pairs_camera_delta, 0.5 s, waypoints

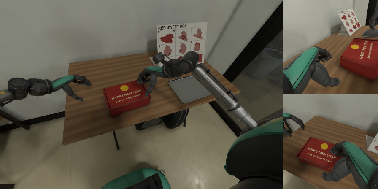R 6 -33 513, -46 73 51, -39 -68 62, 68, tips 15 5 124, 21 88 126, 4 89 125, -13 88 122, -27 91 109. L -283 -18 557, 49 47 73, -27 88 -39, 70, tips 15 -4 125, 21 -89 126, 4 -89 126, -13 -90 122, -27 -90 109. Base. Head -20 41. Camera 1244, 6 -63 -77

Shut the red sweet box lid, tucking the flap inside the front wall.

done
